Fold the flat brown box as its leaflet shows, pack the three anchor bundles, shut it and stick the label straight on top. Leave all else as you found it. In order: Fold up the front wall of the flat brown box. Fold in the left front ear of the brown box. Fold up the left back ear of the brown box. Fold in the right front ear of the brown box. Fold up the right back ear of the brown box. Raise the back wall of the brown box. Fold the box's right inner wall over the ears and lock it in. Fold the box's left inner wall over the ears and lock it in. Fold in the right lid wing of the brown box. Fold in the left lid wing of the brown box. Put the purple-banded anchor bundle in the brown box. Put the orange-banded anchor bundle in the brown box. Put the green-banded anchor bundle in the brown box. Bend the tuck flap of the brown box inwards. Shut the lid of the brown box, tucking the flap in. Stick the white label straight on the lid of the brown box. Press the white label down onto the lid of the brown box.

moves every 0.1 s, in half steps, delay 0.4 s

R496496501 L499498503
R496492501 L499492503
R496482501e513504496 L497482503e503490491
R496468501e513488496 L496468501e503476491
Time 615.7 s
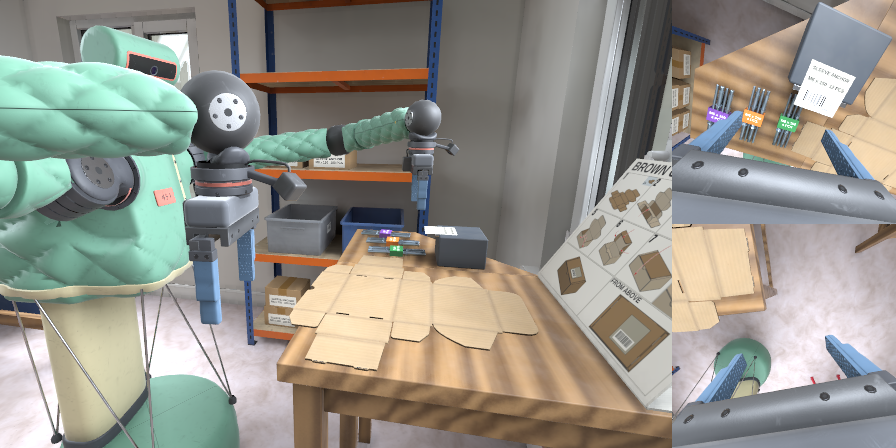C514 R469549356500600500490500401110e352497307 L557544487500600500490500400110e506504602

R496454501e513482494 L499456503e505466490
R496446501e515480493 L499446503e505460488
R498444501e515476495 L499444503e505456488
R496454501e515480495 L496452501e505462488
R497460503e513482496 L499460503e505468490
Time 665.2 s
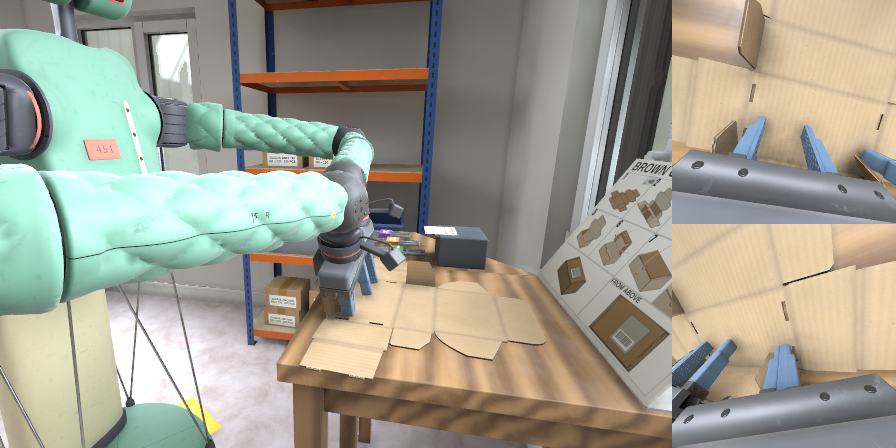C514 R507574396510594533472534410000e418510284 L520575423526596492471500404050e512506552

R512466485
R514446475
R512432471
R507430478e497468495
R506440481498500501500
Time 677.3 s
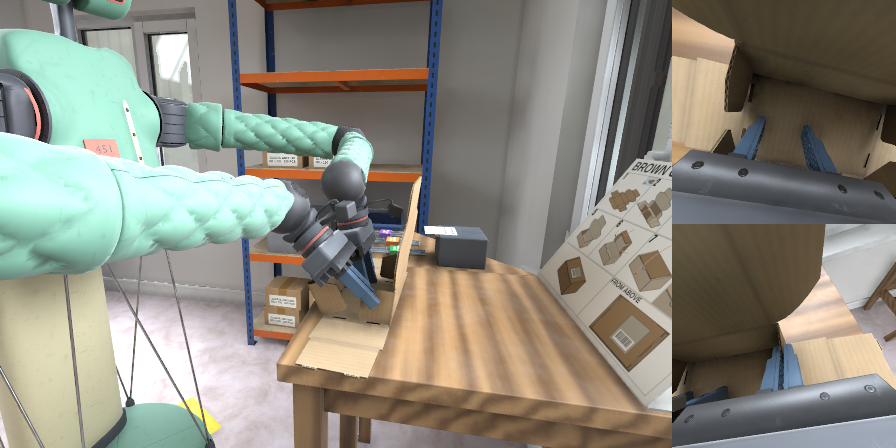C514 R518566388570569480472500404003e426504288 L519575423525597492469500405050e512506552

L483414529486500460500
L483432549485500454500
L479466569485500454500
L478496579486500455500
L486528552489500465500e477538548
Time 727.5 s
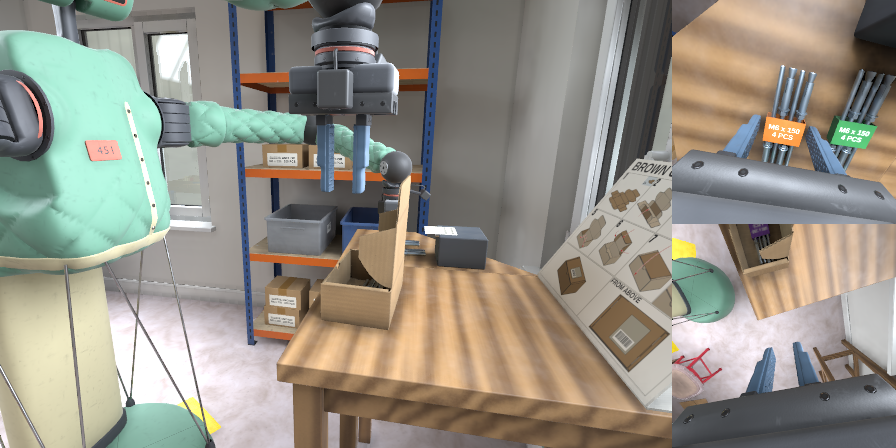C514 R503515355500600501596501471026e403471277 L545576504500600500476500403064e480494610

L497496499500500500460
L497496499499500498490
L499482498499500498490
L499456498500500500490
L497426499
L496402497e502470499
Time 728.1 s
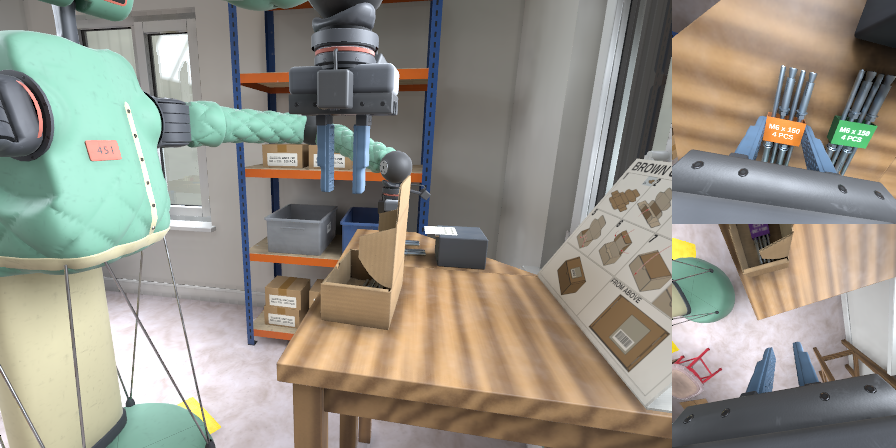C514 R503515355500600501596501471026e403471277 L545576504500600500476500403048e480494610

L484400481500514500500e509468491
L461416455502534499500e520476478
L442452431502550499500e532488466
L435478419501560497500e540492452
L431490414501564497500e543492448
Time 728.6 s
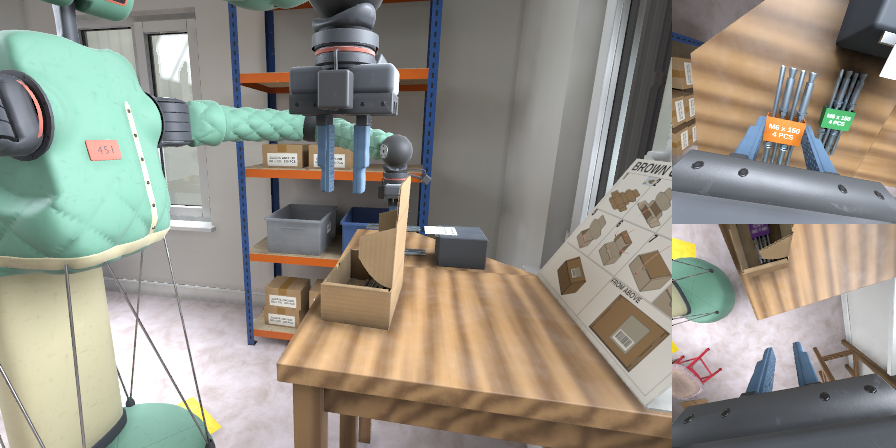C514 R503515355500600500596501471026e403470277 L544562504501600500476500403048e478490612

L428498413501564497500e547500442
L430496408501564497500e550498436
L433496406501564497500e554496422
L440498398502564499500e560500411
L450496391501560497500e562500398
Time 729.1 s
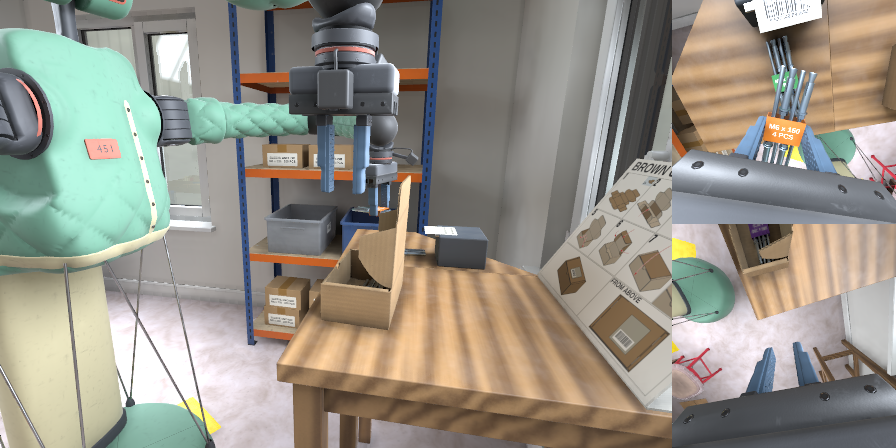C514 R503515354500600501596501471026e403471277 L530551486503600500435502424048e485485604

L459502386501556497500e561502392
L469500383501552497500e558502382
L476500384499548498500e550504384
L481500384499546498500e545506378
L486500395501540497500e537510389
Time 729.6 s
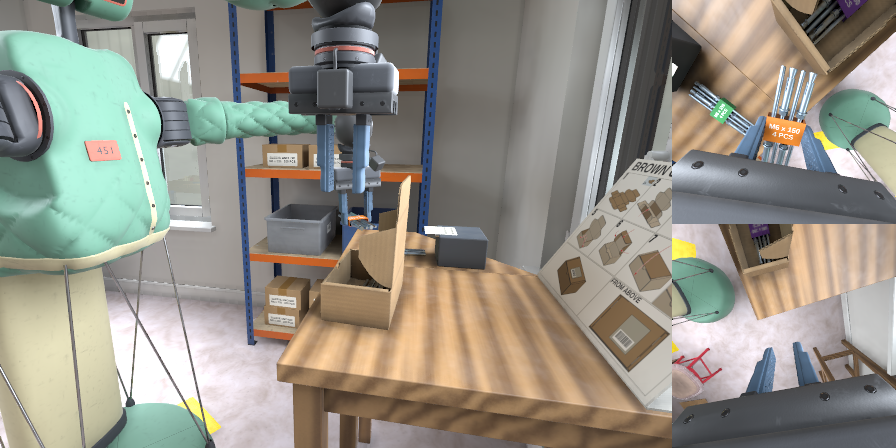C514 R503515354500600501596501471026e403471277 L513551459505600500403505475048e499483584

L489498409499534498500e527508405
L491500439499524498500e516504431
L496496475e508508471
Le503508492
hold
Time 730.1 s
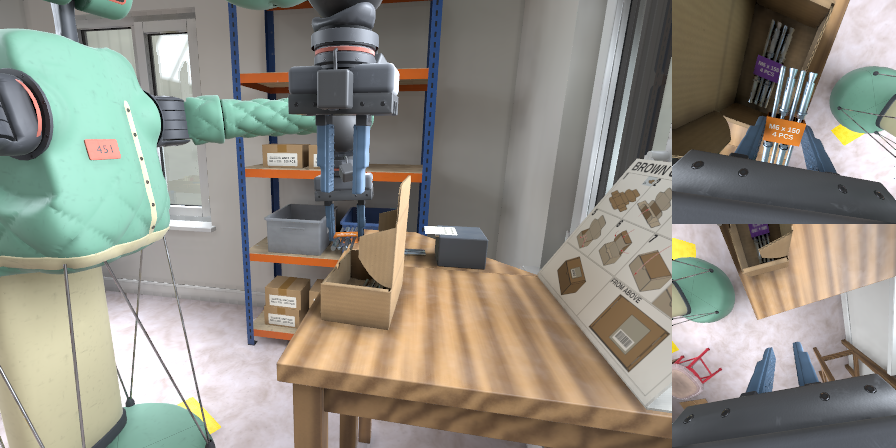C514 R503515354500600501596501471026e403470277 L508552427506600499402506521048e512483553

L497498504
hold
hold
L498498505
hold
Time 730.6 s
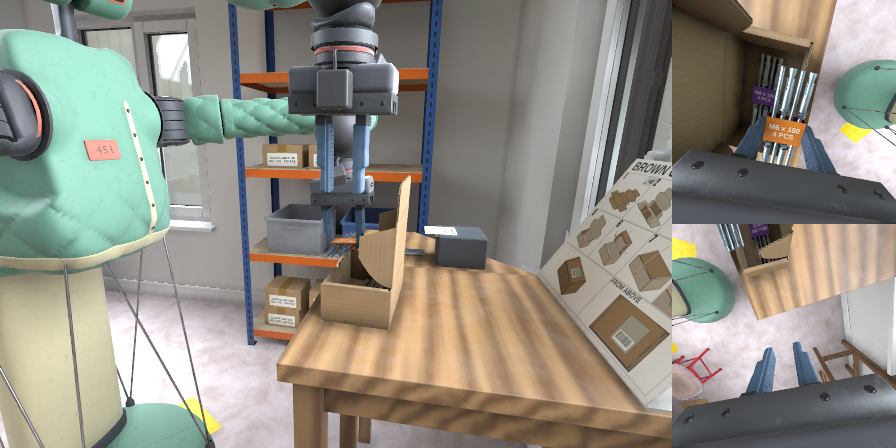C514 R503515355500600501596500471026e403471277 L507552418507600497405507531048e514483545

hold
hold
hold
L528510481
L553530464
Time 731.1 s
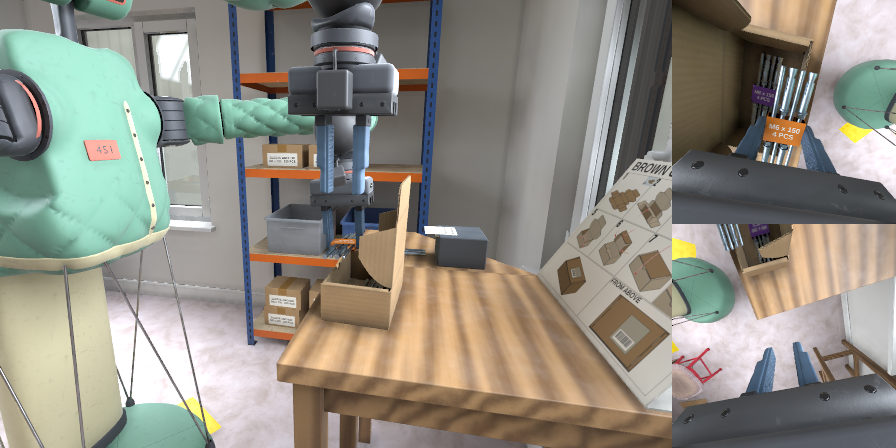C514 R503515354500600501596501471026e403471277 L507552419507600498405507531048e514483545

L546558467500502500500
L528576484e506546472
Re511506503 L513570495e504542482
L504550500e502534490
L501526502e502520490
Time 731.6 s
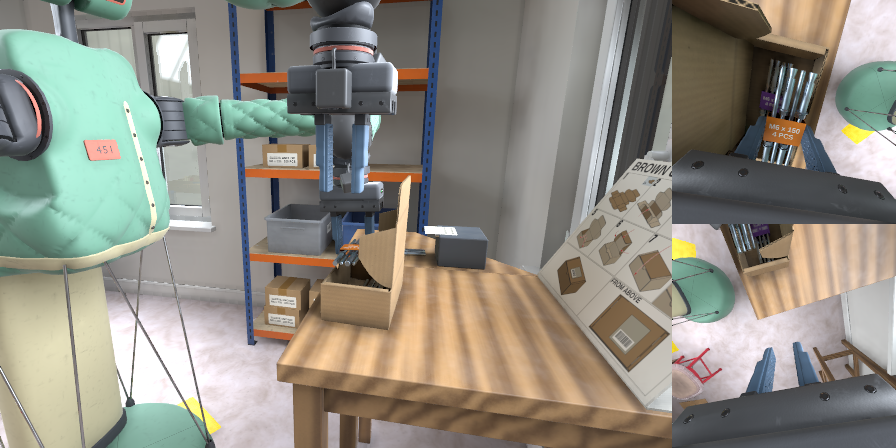C514 R503515354500600501596500471026e403471277 L512555414506600498405507531048e515485541

hold
hold
hold
L499500503500500500516
hold
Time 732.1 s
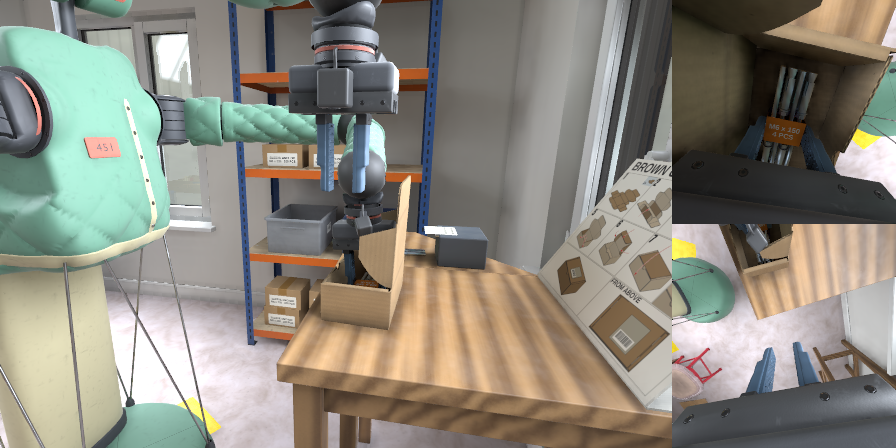C514 R503515354500600501596500471026e403470277 L517571412507600498405507531048e516493537

hold
hold
L496492502
L496464502
L496432505
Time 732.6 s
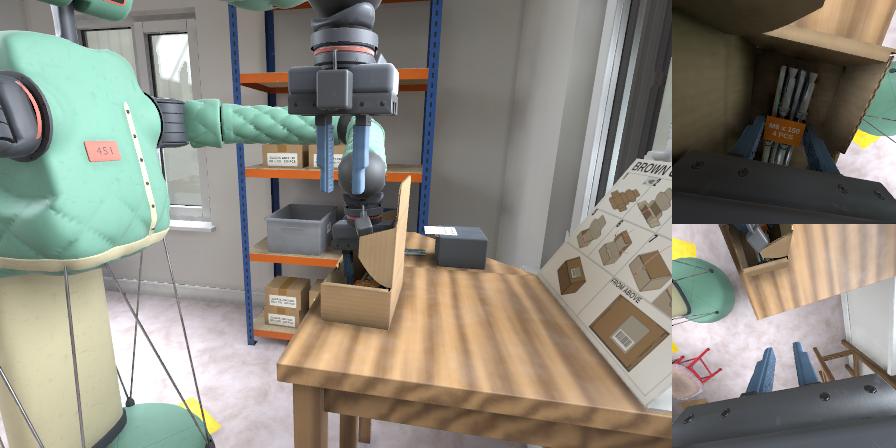C514 R503515354500600501596501471026e403471277 L517572412506600498405507532063e516493537

L491408509
L482408518500498500500e497460515
L460440545500496500500e492474538
L446478575498492501500e486490564
L468494600499478503500
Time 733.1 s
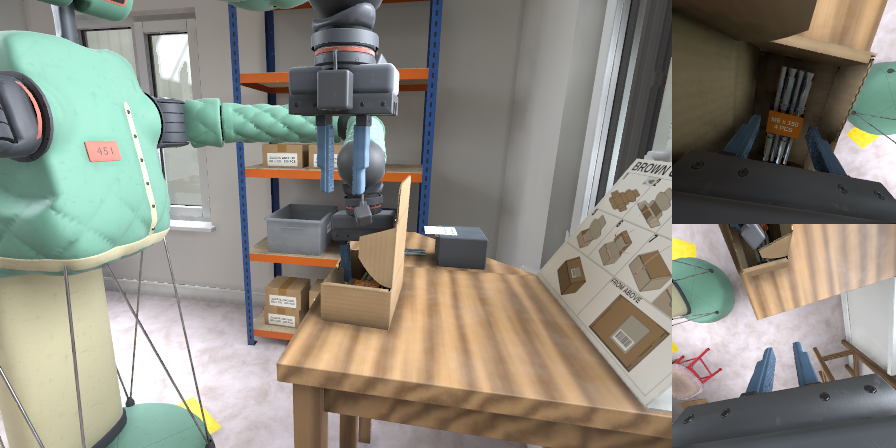C514 R503515354500600501596501471026e403471277 L517564412507600498405507532064e515490538

L499494611499464503500
L519496612499456503500
L529498609499452503500e463504594
L537496607499448503500
L541494601499442503500
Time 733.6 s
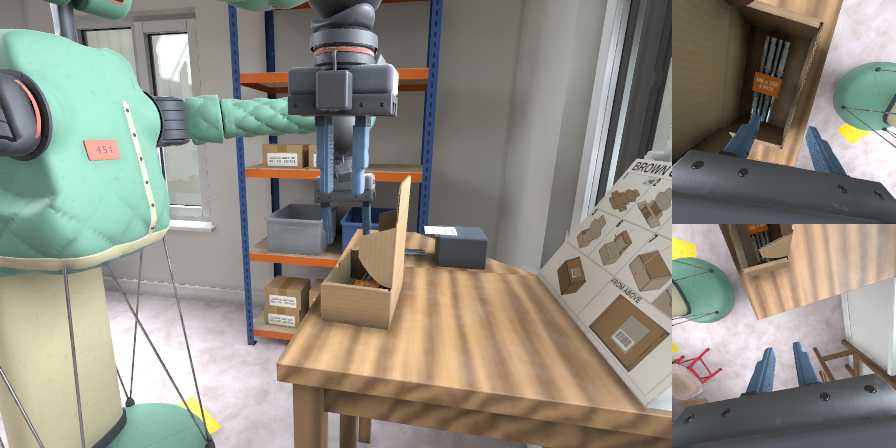C514 R503515354500600501596501471026e404471277 L508551427507600498403507523064e512482554

L547496591499438503500
L549498578499438503500
L554498565499434503500e478504536
L552498552499436503500e486498521
L553496547499436503500
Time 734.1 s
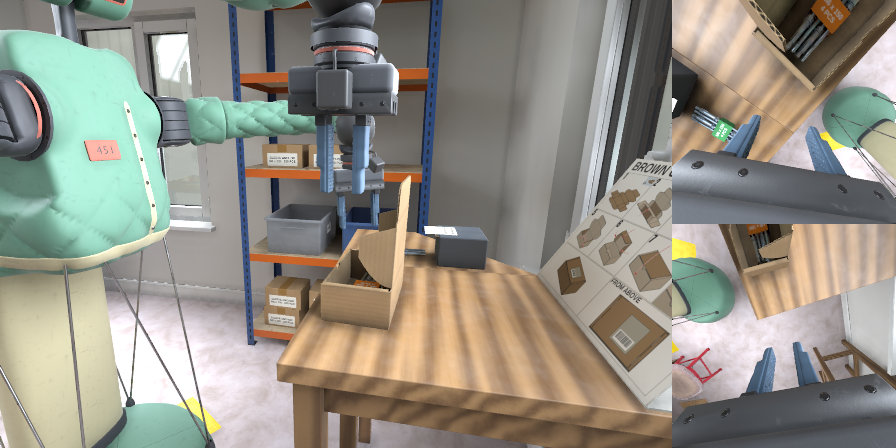C514 R503515354500600501596500471026e403471277 L517551456505600499403505474064e500484582

L553498542499436503500
L552498540499438503500
L548502541499442503500
L534516532500456500500e499508503
L521530519500474500500e504512495
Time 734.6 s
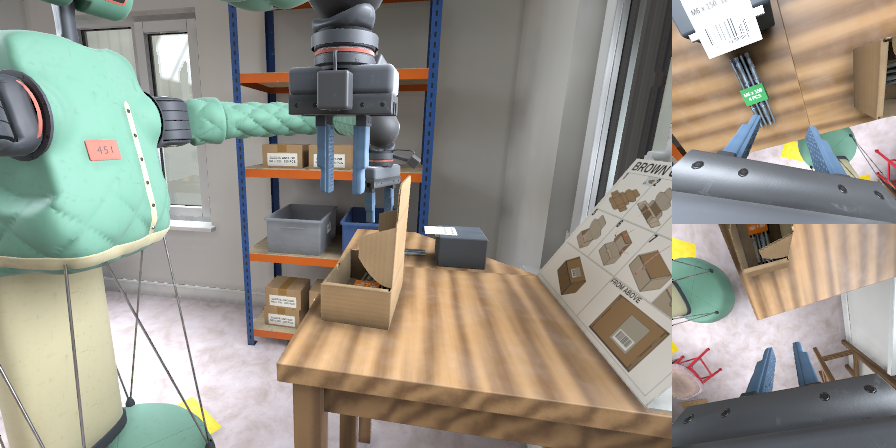C514 R503515354500600501596501471026e403471277 L532551474502600500436501423064e493484594

L508522507500488500500e508510489
hold
hold
hold
hold
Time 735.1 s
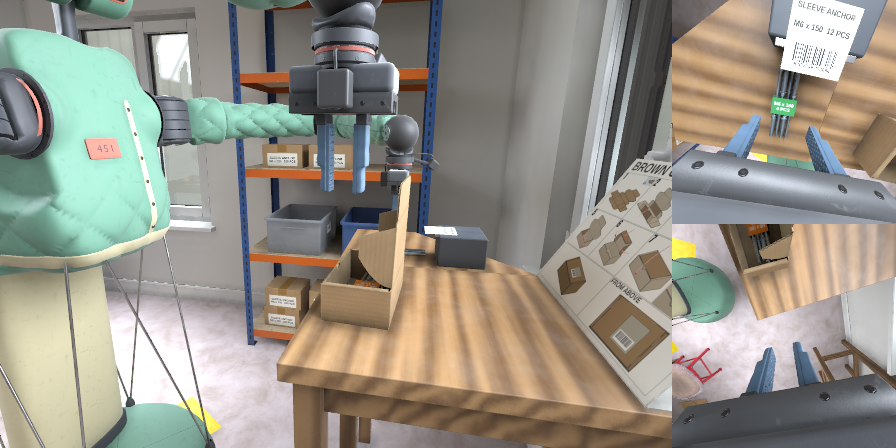C514 R503515355500600500596500471026e403470277 L543555483500600500478500403064e490487597

hold
L497526499500496500500
L497554499500494500500
L497570499
L498572501
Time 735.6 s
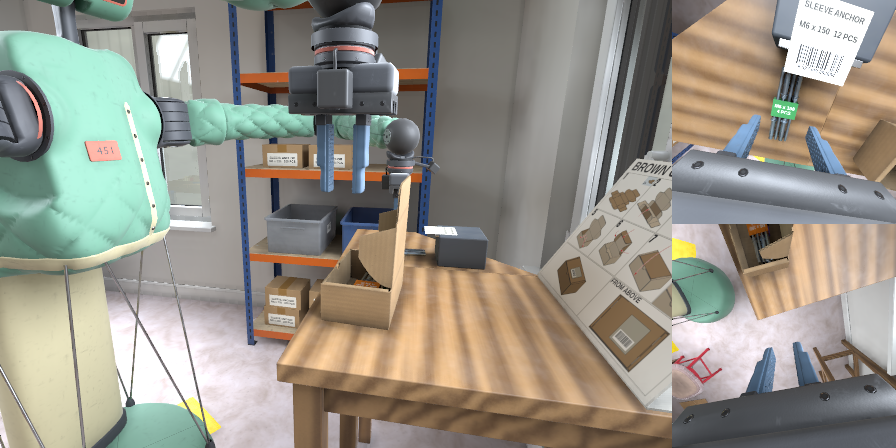C514 R503515355500600501596500471026e403471277 L543556483500600500479500402064e490487597

L498560501e511522486
L497540499
L497516499
L498504501
hold
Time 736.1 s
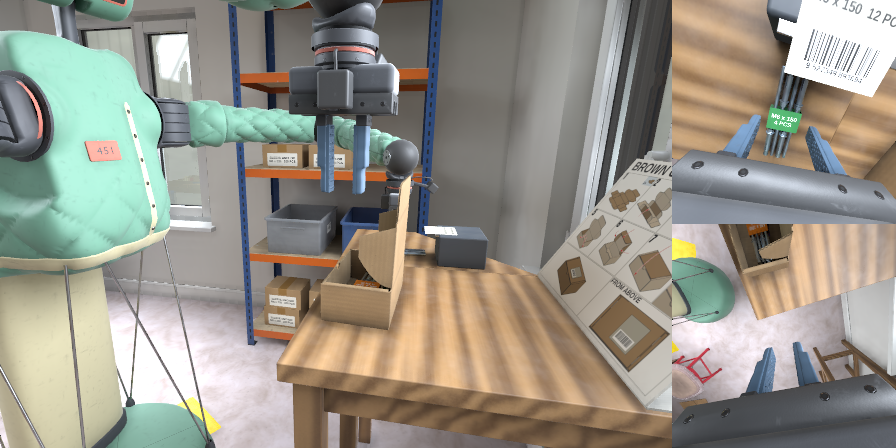C514 R503515354500600501596501471026e403471277 L543570483500600500482500402064e491493596

hold
hold
hold
L497496499
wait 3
L498496501500500500460
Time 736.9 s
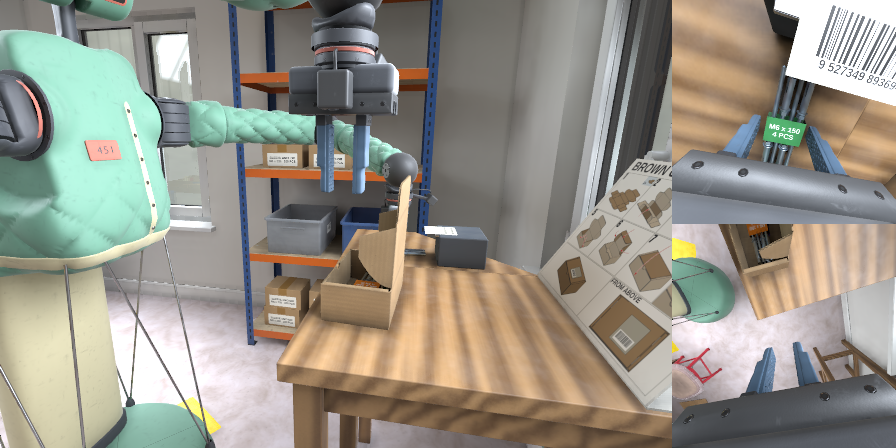C514 R503515355500600501596501471026e403471277 L543576483500600500482500402064e492495595

L498496501500500500460
L498496501499500498460
L498498501499500498460
L498498501500500500490
L498498501500500500490
L496484500500500500490
L492458502
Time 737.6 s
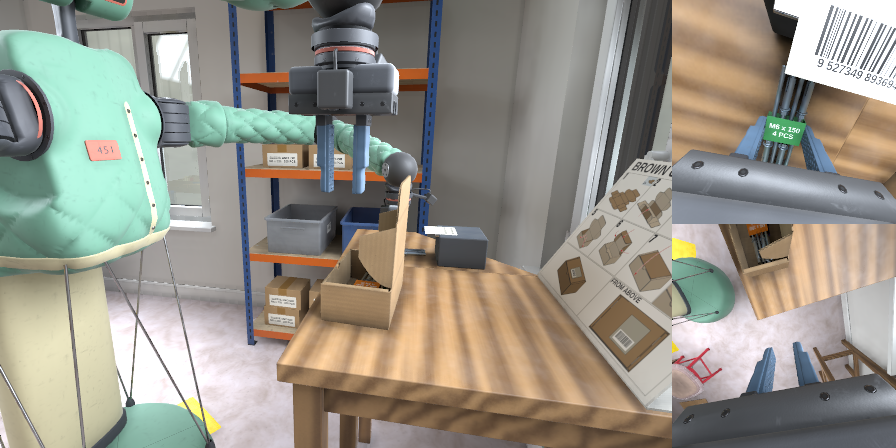C514 R503515355500600501596501471026e403471277 L543576483501600500481500402047e492494596

L486428503
L475404504
L467404497500510500500e498466501
L460418483502530499500e505466493
L453446470502548499500e514480479
